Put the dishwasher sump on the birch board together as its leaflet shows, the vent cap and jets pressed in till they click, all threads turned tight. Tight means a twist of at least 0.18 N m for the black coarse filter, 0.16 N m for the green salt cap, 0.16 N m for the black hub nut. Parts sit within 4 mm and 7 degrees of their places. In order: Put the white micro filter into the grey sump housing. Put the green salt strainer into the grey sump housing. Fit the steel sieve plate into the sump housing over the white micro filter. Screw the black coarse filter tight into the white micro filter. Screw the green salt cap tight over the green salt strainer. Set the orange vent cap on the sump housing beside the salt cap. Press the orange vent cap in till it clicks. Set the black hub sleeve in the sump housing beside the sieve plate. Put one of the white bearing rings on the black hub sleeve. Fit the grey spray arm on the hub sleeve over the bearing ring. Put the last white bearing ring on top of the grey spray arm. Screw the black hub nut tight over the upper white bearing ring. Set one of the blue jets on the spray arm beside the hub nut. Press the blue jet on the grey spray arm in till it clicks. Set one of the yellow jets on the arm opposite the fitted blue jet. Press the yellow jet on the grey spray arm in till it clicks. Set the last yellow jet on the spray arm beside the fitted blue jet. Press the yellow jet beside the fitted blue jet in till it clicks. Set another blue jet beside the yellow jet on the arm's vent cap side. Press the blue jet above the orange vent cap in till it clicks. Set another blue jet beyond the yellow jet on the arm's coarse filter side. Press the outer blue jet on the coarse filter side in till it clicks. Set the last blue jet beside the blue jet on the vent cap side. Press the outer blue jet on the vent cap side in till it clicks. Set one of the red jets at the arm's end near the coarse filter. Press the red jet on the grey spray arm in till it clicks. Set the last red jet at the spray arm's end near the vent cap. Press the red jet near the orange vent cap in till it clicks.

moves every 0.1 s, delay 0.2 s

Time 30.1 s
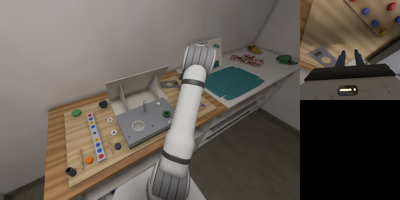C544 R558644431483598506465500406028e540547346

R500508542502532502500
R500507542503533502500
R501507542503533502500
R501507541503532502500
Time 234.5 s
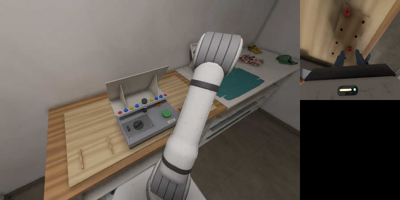C544 R574653390500600500586500449034e542534329

R500510500
R500504500
hold
hold
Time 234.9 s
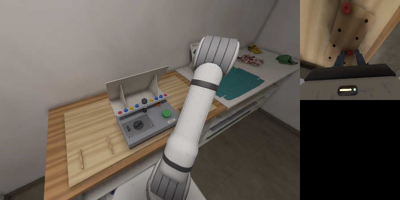C544 R574659390500600500586500449028e544536331

hold
hold
hold
R499487500
R495475499
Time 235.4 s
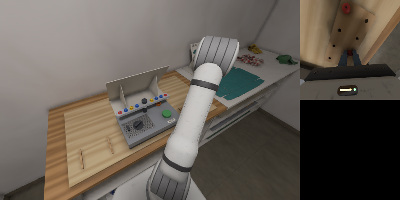C544 R574660390500600500586500449017e544536331

R484470496
R473472493
R464471491
R458469489
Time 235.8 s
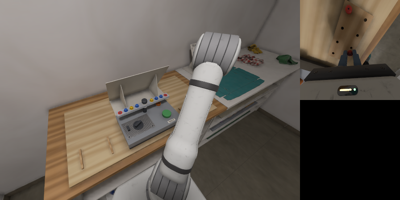C544 R570650389500600500586500449017e537530324

R455469489
R455470489
R455470489
R455471488
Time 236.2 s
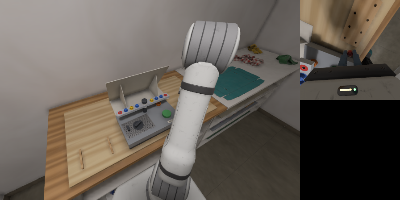C544 R554638385500600500586500449017e529524315

R454473488
R452476489500500501500
R450479489
R449482488
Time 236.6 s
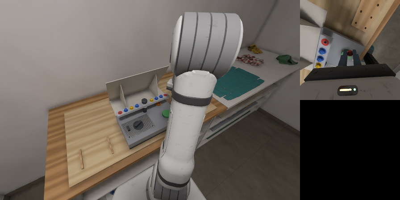C544 R532625379500600500586500449017e519519299

R448487487
R447490487
R446494487
R446497487
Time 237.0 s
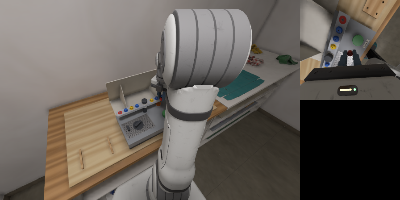C544 R510618374501600500586500449017e515517291

R446501488
R446505488
R446508488
R447509487500500502500
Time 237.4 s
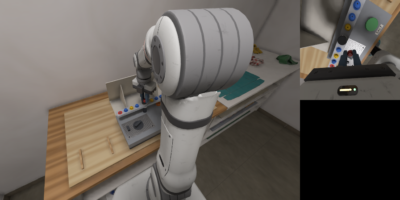C544 R490617369501600500586499449017e513517289

R451508488
R457507490
R469506494
R481504496
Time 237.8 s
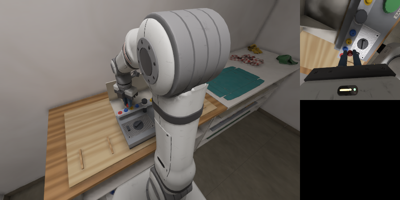C544 R466620363500600500586500449017e507518293

R489502498
R493501499
R496501500
R498500500
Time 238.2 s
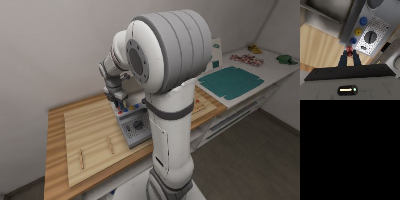C544 R458622361499600500586501449017e505518294

hold
hold
hold
hold
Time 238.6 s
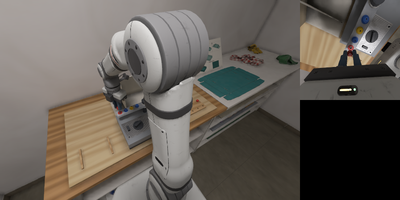C544 R457622361499600500586501449017e504518295

hold
R501507499
R502514499500500499500
R502516500
R501514500
R501511500
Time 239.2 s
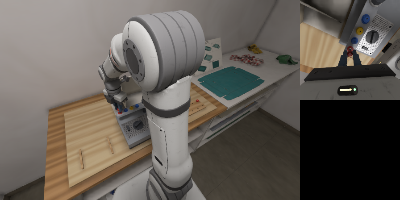C544 R458627361500600500586500449017e503519296

R501508500
R500505500
R500502500500500500510
R500500500500500500506
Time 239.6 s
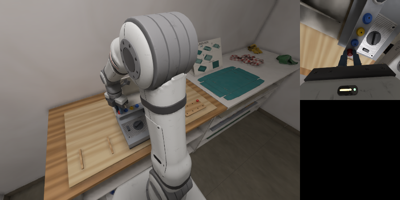C544 R458630361500600500586500449017e502519298

hold
hold
R500498500
R500492500
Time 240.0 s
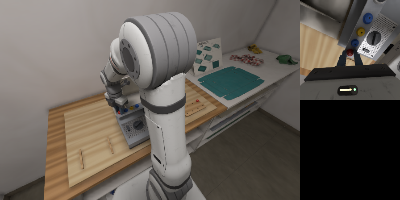C544 R458630361500600500586500449023e502519298

R500487499
R500490499
R500495500
hold
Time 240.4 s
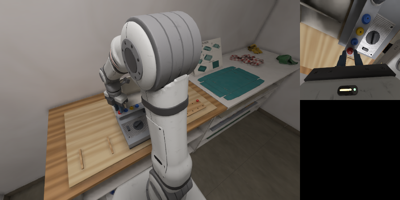C544 R458627361500600500586500449023e503519297

hold
R500500500500500500485
hold
hold
hold
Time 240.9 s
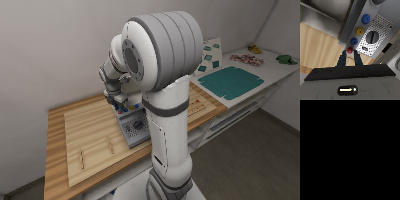C544 R458626361500600500586500449017e503519296

hold
R500504500501500499500
R500508500502500497500
R500510499502500496500
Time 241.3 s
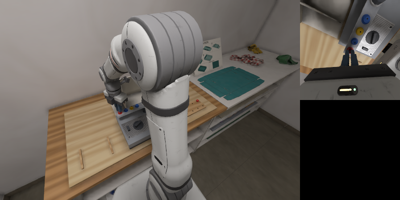C544 R458626361500600500586500449005e503519296

R499512499503500495500
R500514500503500495500
R500516500502500495500
R501520500502500496500
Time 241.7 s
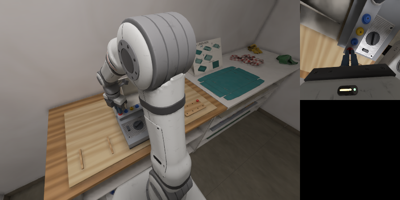C544 R458630361506600504586497448005e501519298

R501522500501500496500
R501521499
hold
hold
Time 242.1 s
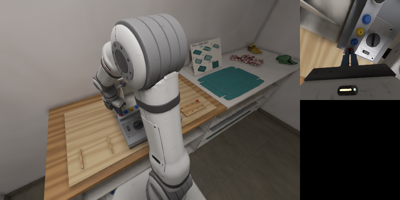C543 R457633362512599508585494448005e497520300

R501515499
R501505499497500504500
R501494500495500507500
R501486500494500508500
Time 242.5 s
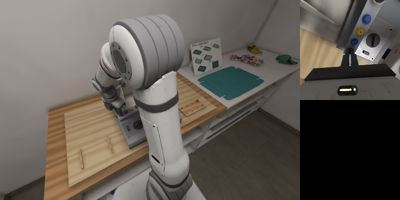C543 R458633362512599508585493448005e499520299

R501481500495500508500
R501481500
R500485499
R499491500
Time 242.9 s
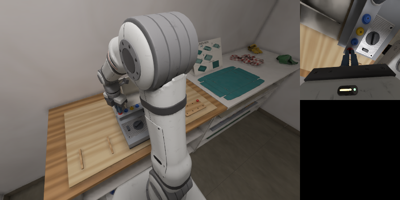C544 R458626361501600501586500448005e503519296

R500495500
hold
hold
hold
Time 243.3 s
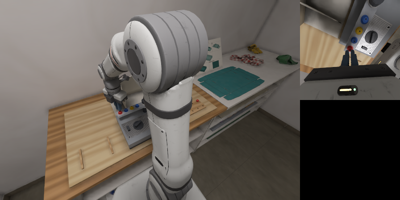C544 R458623361501600501586500449005e504518295

R512498505500500500529
R526496511
R540494516
R547493519
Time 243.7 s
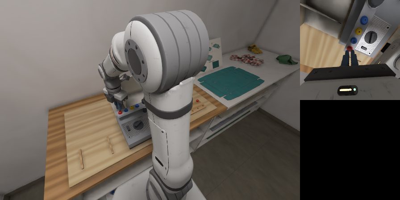C544 R462622363501600501586500449005e506518294

R550493520
R550493520
R550493520
R550493520
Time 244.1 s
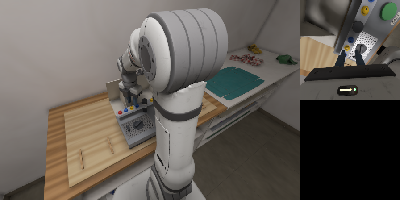C544 R479620370500600500586500449034e510518293

R551495521
R551498521
R551502521
R551504521
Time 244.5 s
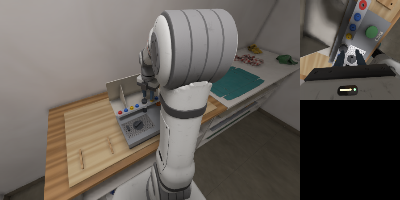C544 R500617378500600500586501449034e513518295

R550507521
R550509520
R549512520
R549515520
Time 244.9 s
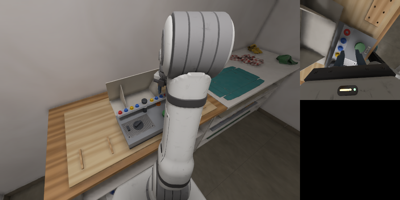C544 R522619387499600500586501449034e517520303

R548519520
R547521519
R546523519
R545524519
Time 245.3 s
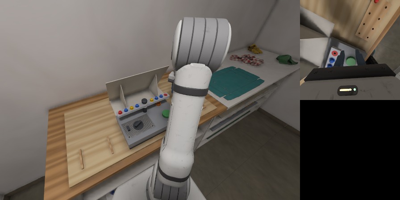C544 R543625395499600500586501449034e524524315

R544525518
R544526518
R544526518
R544525518
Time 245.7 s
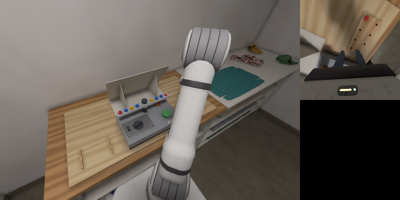C544 R562635403499600500586501449034e534531327

R540523516
R534520514
R524514510
R515508506
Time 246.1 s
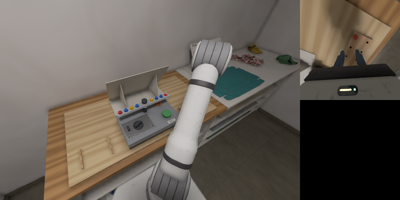C544 R583647411499600500586501449034e547544340

R508504503
R504502502
R503501501
R502501501
